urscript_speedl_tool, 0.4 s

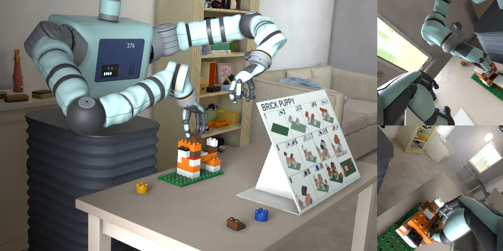R 30 331 1381, 1 100 -1, 66 0 75, 26, tips 13 19 104, 18 57 105, 4 58 105. L 159 225 1331, 0 100 0, 70 0 71, 28, tips 13 -12 91, 13 -67 92, 5 -37 62. Base. Camera 467, 1 22 98, 100 -5 0

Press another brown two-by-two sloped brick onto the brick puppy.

speedl(in_tool([0.000, -0.004, 0.002, 0.00, 0.03, 0.04]), a=5) # right
rq_move(221) # right
set_thumb([0.000, 0.000, 0.000]) # right
set_index([0.000, 0.000, 0.000]) # right
set_middle([0.000, 0.000, 0.000]) # right
speedl(in_tool([0.000, 0.000, 0.000, 0.00, 0.00, 0.00]), a=5) # left
rq_move(167) # left
set_thumb([0.000, 0.000, 0.000]) # left
set_index([0.000, 0.000, 0.000]) # left
set_middle([0.000, 0.000, 0.000]) # left
set_base([0.000, 0.000, 0.000])
